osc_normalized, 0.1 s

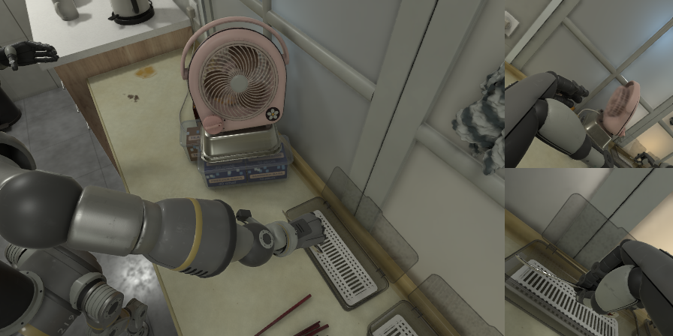R 468 -760 108, 28 -10 -95, 78 -55 29, 0, tips 13 34 104, 20 41 105, 6 43 105, -8 34 53, -18 33 47. L 517 27 323, -22 -98 -1, -98 22 -2, 81, tips 13 10 103, 18 -89 104, 3 -89 105, -11 -90 102, -24 -88 86. Camera 134 -831 745, 54 33 -77, 46 -89 -5

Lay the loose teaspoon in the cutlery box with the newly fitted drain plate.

[0.033, -0.109, -0.008, -0.007, -0.020, -0.023, 1.00, 0.000, 0.000, 0.000, 0.000, 0.000, 0.000, 0.000, 0.000, 0.000, 0.000, 0.000, 0.000, 0.000, 0.000, 0.000, 0.000, 0.000, 0.000, 0.000, 0.000, 0.000, -1.00, 0.000, 0.000, 0.000, 0.000, 0.000, 0.000, 0.000, 0.000, 0.000, 0.000, 0.000, 0.000, 0.000, 0.000, 0.000]
